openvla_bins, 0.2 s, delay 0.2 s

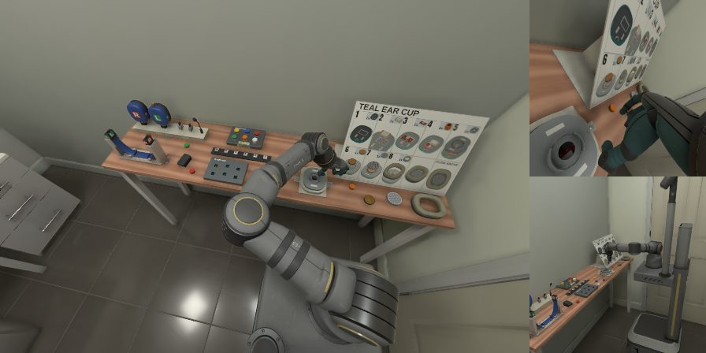R 245 -6 759, -1 55 83, 100 -5 4, 34, tips 13 8 93, 13 72 94, 5 37 58. Base. Camera 1475, 0 -55 -83

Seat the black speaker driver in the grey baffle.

159 141 124 128 120 116 109 128 128 128 128 128 128 128 128 128 128 128 128
